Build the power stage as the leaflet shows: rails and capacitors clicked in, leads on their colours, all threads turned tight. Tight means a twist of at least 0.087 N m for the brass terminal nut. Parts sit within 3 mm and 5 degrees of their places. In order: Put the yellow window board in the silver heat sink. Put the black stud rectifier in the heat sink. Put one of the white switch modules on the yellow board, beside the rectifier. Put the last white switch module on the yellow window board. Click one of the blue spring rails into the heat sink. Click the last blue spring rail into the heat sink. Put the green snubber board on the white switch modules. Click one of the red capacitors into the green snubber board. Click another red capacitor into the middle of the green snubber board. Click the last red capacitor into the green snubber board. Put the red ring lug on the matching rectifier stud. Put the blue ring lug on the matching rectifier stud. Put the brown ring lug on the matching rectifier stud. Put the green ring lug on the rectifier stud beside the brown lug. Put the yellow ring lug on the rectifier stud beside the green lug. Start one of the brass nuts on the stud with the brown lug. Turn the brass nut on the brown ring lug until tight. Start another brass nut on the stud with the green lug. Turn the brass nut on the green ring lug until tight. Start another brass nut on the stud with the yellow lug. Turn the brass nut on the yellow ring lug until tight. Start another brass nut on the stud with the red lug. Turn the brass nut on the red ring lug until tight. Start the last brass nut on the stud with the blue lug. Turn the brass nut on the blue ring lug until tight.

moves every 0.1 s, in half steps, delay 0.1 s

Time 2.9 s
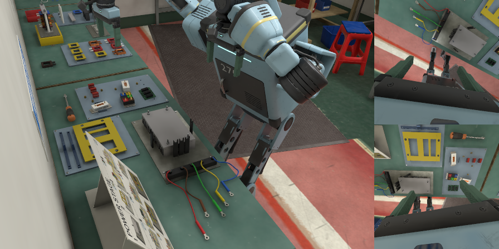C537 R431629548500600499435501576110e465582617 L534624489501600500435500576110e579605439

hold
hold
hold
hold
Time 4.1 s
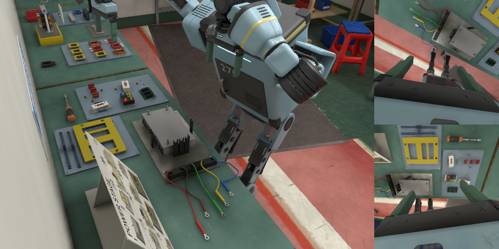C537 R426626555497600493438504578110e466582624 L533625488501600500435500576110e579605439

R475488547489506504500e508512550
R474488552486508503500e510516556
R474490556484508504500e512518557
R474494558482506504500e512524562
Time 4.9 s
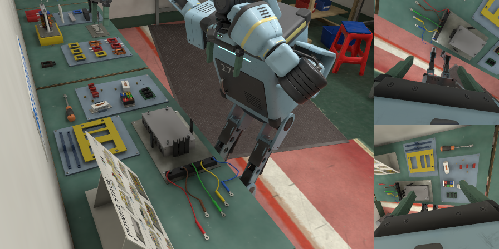C537 R414625581491594466446524580110e471594650 L533625488501600500435500576110e579605439

R482522545477502502500e508562557
R483526536475500503500e503568550
R486534526475498501500e500574542
R490536512473494501500e498578535
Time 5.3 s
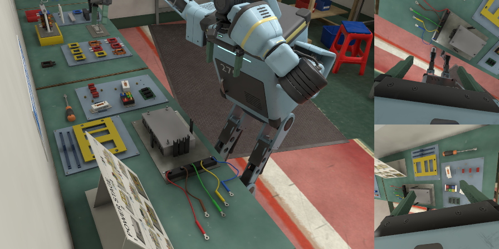C537 R411630588490586451445537575110e472609662 L533625488501600500435500576110e579605439

R492538496473492501500e494586525
R495538481473490501500e484586510
R499536462473486501500e483586500
R504532446471484502500e479584489
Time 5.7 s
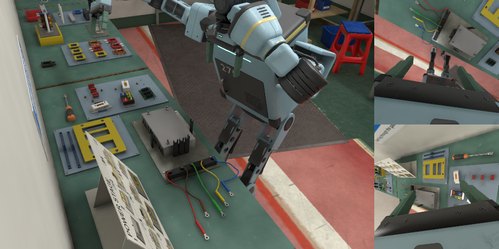C537 R410639582495572431438552558110e469628665 L533625488501600500435500576110e579605439

R507532431473484501500e475586477
R509538424480488497500e467580461
R508558416492496484500e465574449
R508576416503502473500e463562439
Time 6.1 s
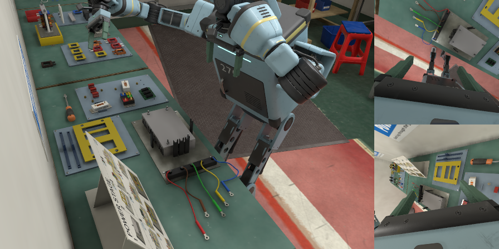C537 R412648568503563423437562548110e462646657 L533625489501600500435500576110e579606439

R510572422510502475500e464544436
R517570430515500477500e471530443
R521562439517498481500e472516446
R522554443518496485500e475506447
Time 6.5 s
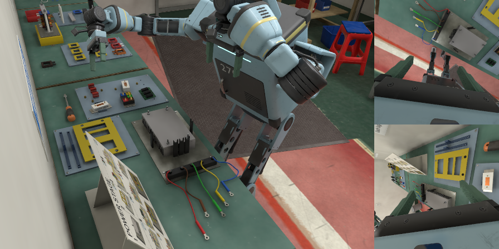C537 R415663552515569429448567554110e455653644 L533625488501600500435500576110e579605439

R524552442521494486500e473502444
R525544444522494490500e475496443
R526542448525494493500e477492442
R525534451525496497500e480486444
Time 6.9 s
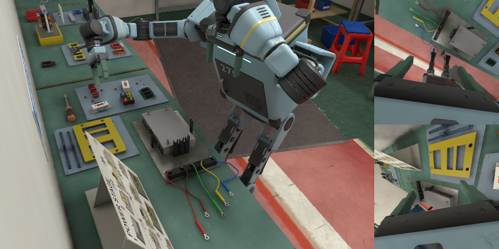C537 R421674538525580445451559564110e449652631 L533625488501600500435500576110e579605439

R522530456525496499500e483482447
R521526463524496502500e484478449
R516522467525496504500e486476450
R513518472525498506500e489474451
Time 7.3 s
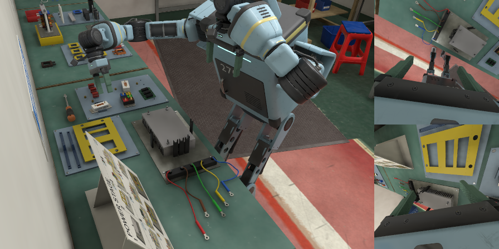C537 R425679530525588460449547572110e446648619 L533625488501600500435500576110e579605439

R508514476524500508500e490470455
R506512481522500509500e493472458
R503508486521500511500e495470462
R500502487519500512500e496466465
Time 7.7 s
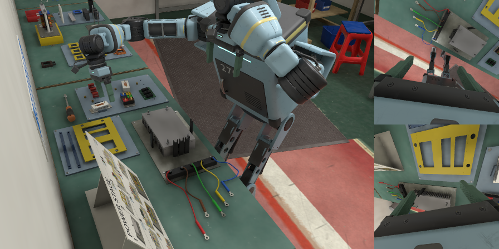C537 R426682526519595476446530579110e444641610 L533625488501600500435500576110e579605439

R495504493519502512500e497470467
R494500494517502513500e499472468
R492498496515502512500e501474472
R493496498514504510500
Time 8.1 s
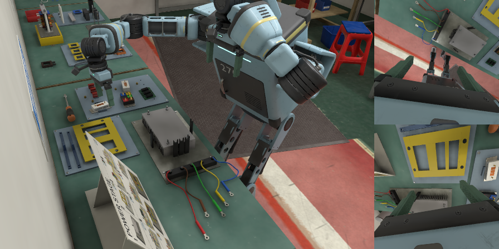C537 R424682524509599490446513583110e444635603 L533625488501600500435500576110e579605439

R494496500512502510500e500478483
R492496501510502509500
R492494501509502507500
R494494500506502506500e502482489
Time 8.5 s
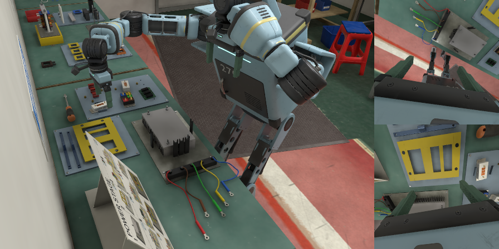C537 R423681524503600497446504584110e444632600 L533625488501600500435500576110e579605439

R496498499504502505500
R497498499503500503500
R498502501503500501500
hold
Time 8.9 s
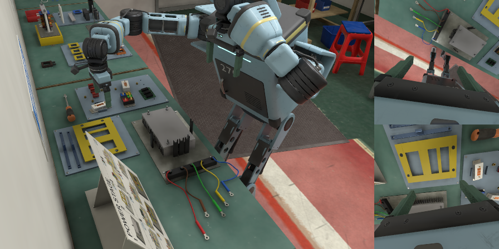C537 R422681524500600500447500585110e444630598 L533625488501600500435500576110e579605439

L500500500
hold
R502500499500500500460 L500500500500500500460
R500512494500500500460 L504508492500490500460e515498495
R495532485500502500460 L510520481500476500460e538492488
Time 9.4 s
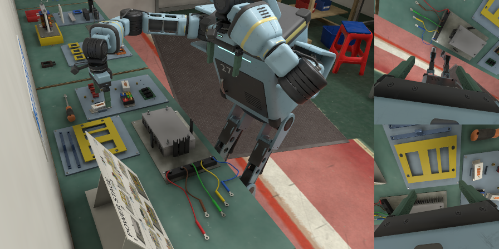C537 R422681524500600500447500585092e444630598 L533625488501600500433500574089e580605438

R492562471500506500461 L521540463500452500460e572484482
R486588456500510500500 L529560445500428500460e602478482
R485608448501510502500 L537574431500412500460e605500479
R485608446499510503500 L541578426501406502472e596530476
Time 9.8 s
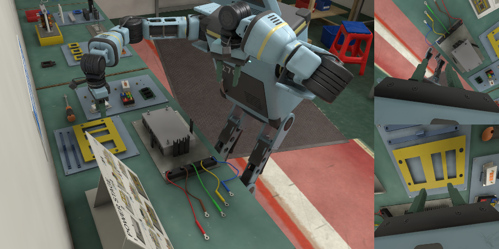C537 R419699515500600500452500588053e446638587 L539638477501600500406501533031e599603434

R487592458498508501500 L543582425501402502500e585548478
R492566477 L541584426500400500500e581548483
R495536491 L542584427500400500500e581548490
R497514499 L542582427498402501500e577548496
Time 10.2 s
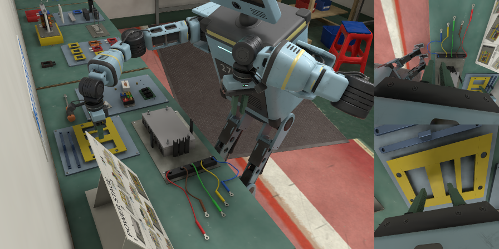C537 R417714509500600500456500590053e449646579 L548656461500600501408501460017e618613430

L543582425497400499500e572548499
L543582425500400500500e570548505
L541582426500402500500e566550506
L541584426500402500500
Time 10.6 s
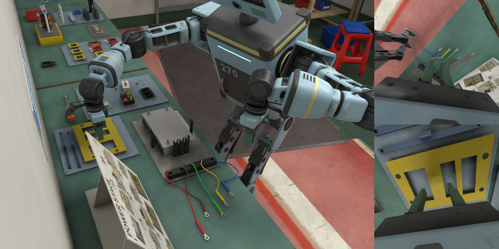C537 R417715509500600499455501590053e449646579 L557674444500600501461501408017e633624431

L540580428498404501500
R500498500 L539574433498410501500
L530558447498428501500
L521542463500450500500
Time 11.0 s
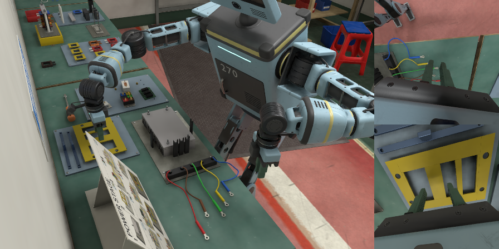C537 R417715509500600499456500590053e449646579 L566690430500600500526500403017e642632433

L510522481500474500500
L504506492498490501500
L500500500
hold
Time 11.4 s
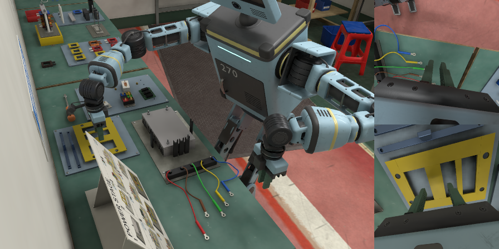C537 R417715509500600499456500590053e449646579 L567693428500600500538500407017e644633434

hold
R499508498
R497520499500502500500
R498530501
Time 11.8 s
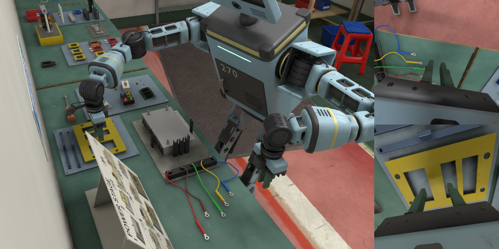C537 R417717509500600499456500590053e449647578 L567693428500600500537500407017e644633434

R498530501
R497520499
hold
hold
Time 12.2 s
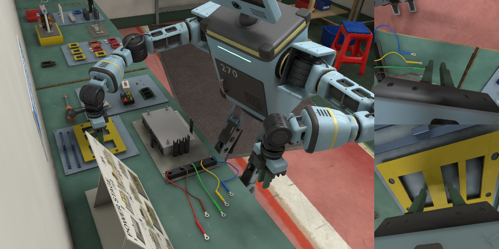C537 R417721509500600499456500590053e450650577 L567693428500600500537500407017e644633434

R500500500500500500460
R500500500500500500460
R500500500500500500460
R500500500500500500490
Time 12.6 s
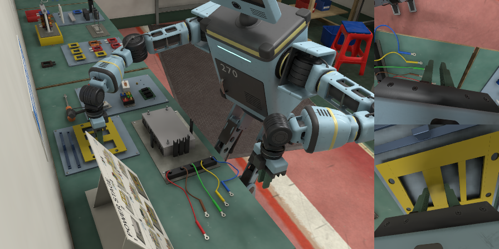C537 R417721509500600499456500590038e450650577 L567693428500600500537500407017e644633434

R500500500500500500490
R502486499500500500490
R503464501
R513434502
R534410505e484448531
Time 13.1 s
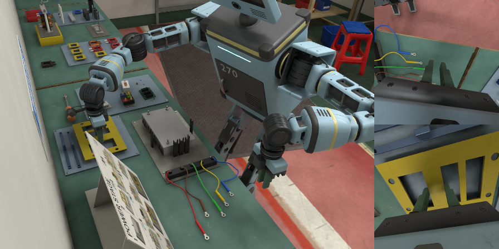C537 R417716509500600499456500590038e448646580 L567693428500600500537500407017e644633434

R564410507
R598430512502500499500
R618458515
R626478514e495484521
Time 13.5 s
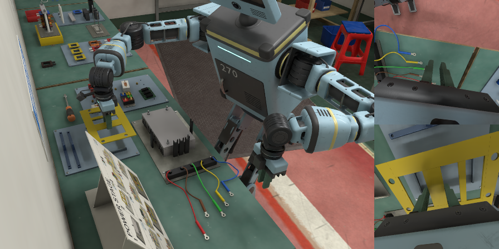C537 R434699511499600500456500590038e446638588 L567693428500600500537500407017e644633434

R631488514e498488511
R633490516e500492500
R620492514e502496489
R600496511e504498482
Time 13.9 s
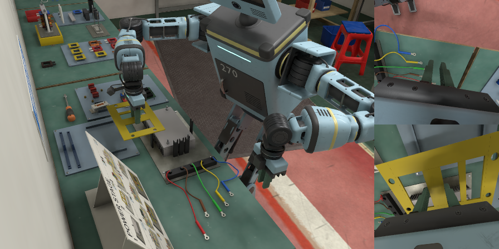C537 R462697514499600500456500590038e445636589 L567693428500600500537500407017e644633434

R570506506
R537522504
R513522502
R504510501
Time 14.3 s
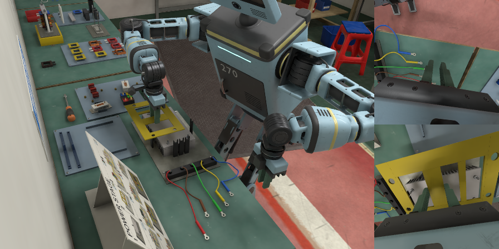C537 R475700516500600500456500590038e446637587 L567693428500600500537500407017e644633434

hold
hold
R503500501
R513502508
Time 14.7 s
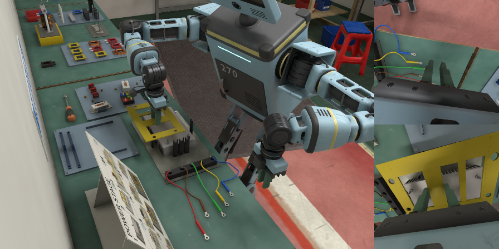C537 R475700516500600500456500590038e446638587 L567693428500600500537500407017e644633434

R529502515
R545504524
R555508529
R545514524
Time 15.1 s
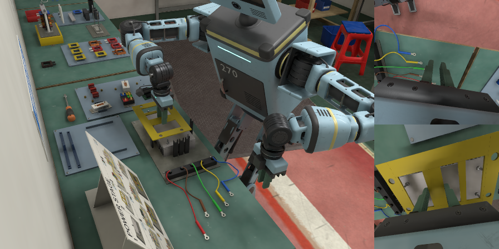C537 R485702521500600500456500590038e446639587 L567693428500600500537500407017e644633434

R527522516
R513532508e501512497
R505536502e501514497
R500534500e501516497
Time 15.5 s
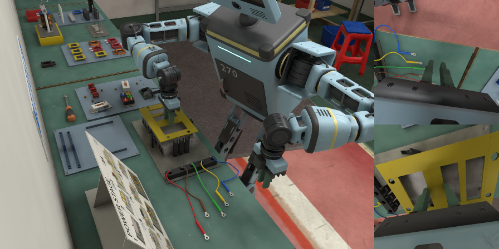C537 R488708523500600500456500590038e446642586 L567693428500600500537500407017e644633434

R500528500e502514499
R500518500
R500510500
R500508500502500499500
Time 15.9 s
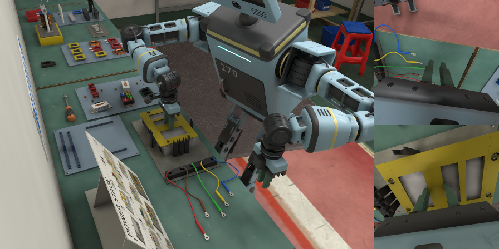C537 R488713523500600500457500590038e446644586 L567693428500600500537500407017e644633434

hold
hold
hold
R501500502500500500530
hold
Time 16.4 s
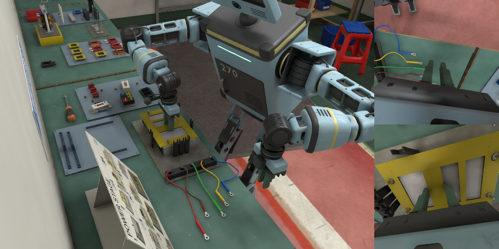C537 R488713522500600500457500590051e447644586 L567693428500600500537500407017e644633434

R500500500
hold
hold
hold
R500490500
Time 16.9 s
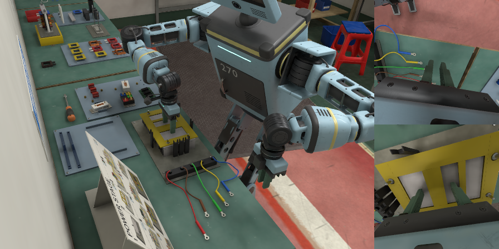C537 R488713522500600500457500590068e447644586 L567693428500600500537500407017e644633434

R498474501
R493454509500494500500
R482438521500486500500
R464444541500472500500
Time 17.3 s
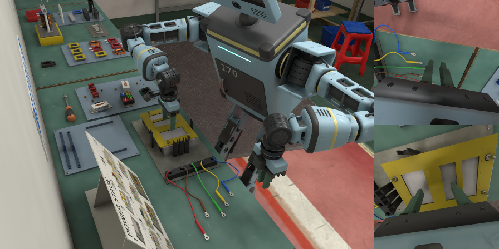C537 R487705524500600500454500589068e445640590 L567693428500600500537500407017e644633434

R447468564500458500500e487474588
R433492579500448500500e493486605
R428508588500442500500e500496619
R426514590500438500500e511502619
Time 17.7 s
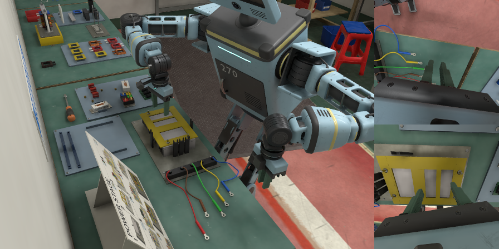C537 R474700538500600500427500569068e444636612 L567693428500600500537500407017e644633434

R424516591500436500500e521502616
R426518590500438500500
R426518589500438500500
R426516589503438501500
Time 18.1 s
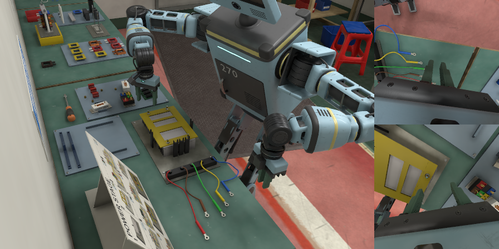C537 R458703558500600499404501528068e450637637 L567693428500600500537500407017e644633434

R426516589501438502500
R428516588500440500500
R432516582500444500500
R443512565501454502500
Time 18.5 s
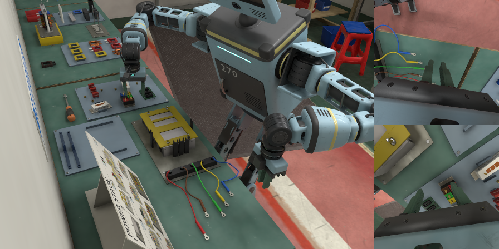C537 R442707578500600499401500484068e459638654 L567693428500600500537500407017e644633434

R459508547501466502500
R477504525501480502500
R491502510
hold
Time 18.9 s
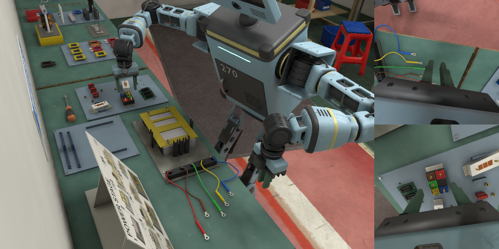C537 R435709587500600500407499463068e462638658 L567693428500600500537500407017e644633434

hold
R499516498
R499534498
R499544498
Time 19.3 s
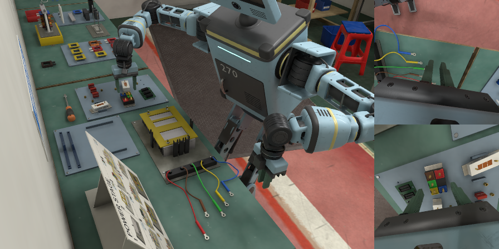C537 R434711587499600500407499463068e461639657 L567693428500600500537500407017e644633434

R498544501
R501540502
R502532499e491498488
R500518500e495496491
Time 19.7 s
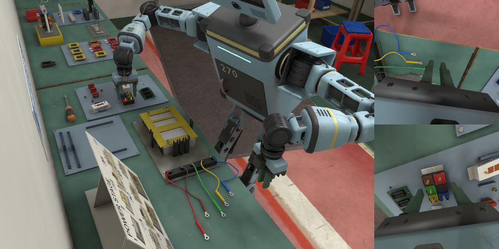C537 R434720587500600500407500463068e460640655 L567693428500600500537500407017e644633434

R498504501500500500500
R501502502
hold
R500500500500500500460
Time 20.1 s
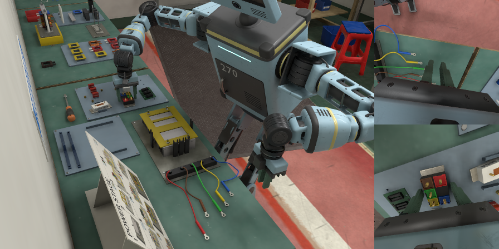C537 R434722587500600500407500463068e460640654 L567693428500600500537500407017e644633434

R500500500500500500460
R500500500500500500460
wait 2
R500500500500500500460
R500500500500500500460
R500500500500500500490
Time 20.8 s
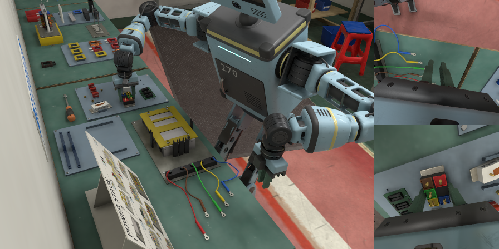C537 R434722587500600500407500463054e460640654 L567693428500600500537500407017e644633434

R500496500500500500490
R500480500500500500490
R502456495
R511426483500508500500
R523406468500518500500
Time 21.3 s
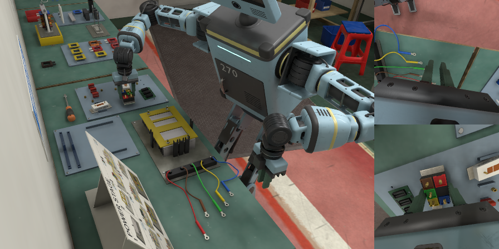C537 R436710585500600500406500467054e461638656 L567693428500600500537500407017e644633434

R542418446500530500500
R559442423500542500500
R569472409500552500500
R576490404500556500500e454492413
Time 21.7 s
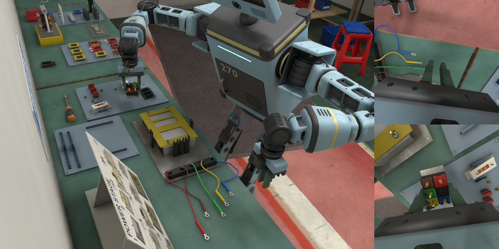C537 R447700570499600500400499494054e455637647 L567693428500600500537500407017e644633434

R580498403500558500500e454492397
R577498402500558500500e459496393
R577500402499558498500e467500384
R577500402499558498500e477500377
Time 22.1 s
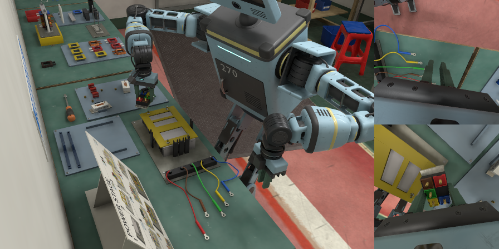C537 R464700549500600501407499537054e446636623 L567693428500600500537500407017e644633434

R579500401500558500500e486504373
R577498402498556501500e499504373
R579498401498558501500e509506371
R576498404497556499500e518506379
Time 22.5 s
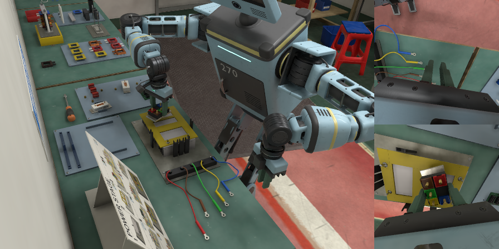C537 R481700527499600500431499572054e445637594 L567693428500600500537500407017e644633434

R564502419499548498500e523506398
R552504437500540500500e523506422
R531512461498524501500e518510451 L500498500
R513522483498510501500e508514480
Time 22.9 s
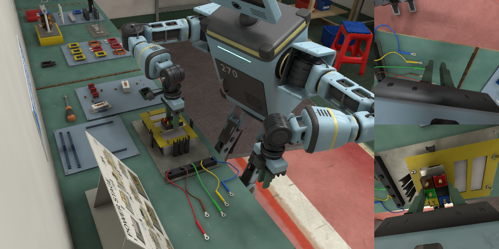C537 R493702512500600500455500589054e449638576 L567693428500600500537500407017e644633434

R502516495e502510495
Re500504500
hold
hold
R501508502500502500500
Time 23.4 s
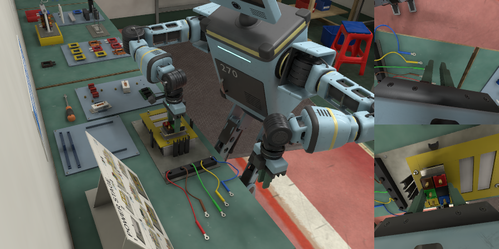C537 R493704512500600500456500590054e450640575 L567693428500600500537500407017e644633434

R501518502
R501522502
R500518500
R500514500
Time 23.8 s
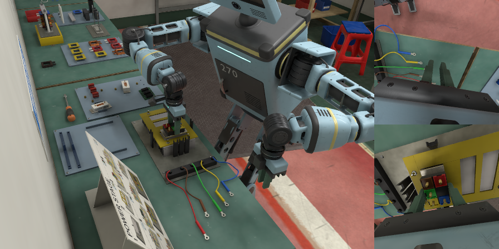C537 R493708512500600500457500590054e450643575 L567693428500600500537500407017e644633434

R500508500
R500504500
hold
R500500500501500502500
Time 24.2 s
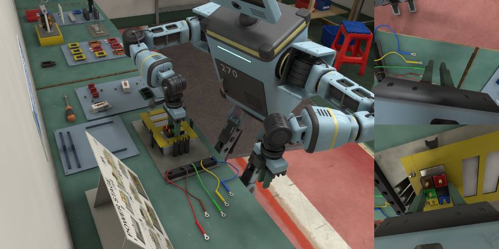C537 R493710512500600500457500590054e450643575 L567693428500600500537500407017e644633434

hold
R500504500501500502510
R500504500500500500509
R500502500
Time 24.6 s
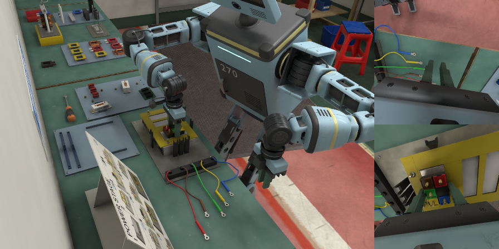C537 R493710512500600500457500590064e450644575 L567693428500600500537500407017e644633434

hold
R500496500
R500478500
R498456501
